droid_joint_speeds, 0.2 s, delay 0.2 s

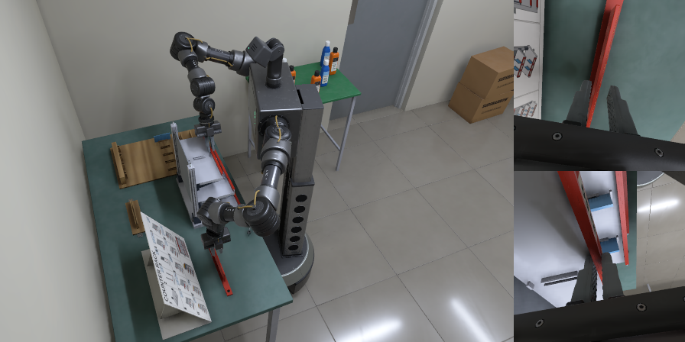R joints 112 2 -101 125 -50 5 110, 330 63 1144, -7 34 -94, -97 -26 -2, 9. L joints 96 78 -124 120 -65 -13 -125, 332 486 952, 0 0 -100, -96 -27 0, 22. Torso joints 862. Base. Camera 320 1462 2428, -10 -69 -72, -99 12 3

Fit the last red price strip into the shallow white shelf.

[0.01, -0.01, 0.01, 0.00, -0.01, 0.01, 0.01, 1.00, 0.00, 0.00, 0.00, 0.00, 0.00, 0.00, 0.00, 0.80, 0.001, 0.000, 0.000, 0.00]
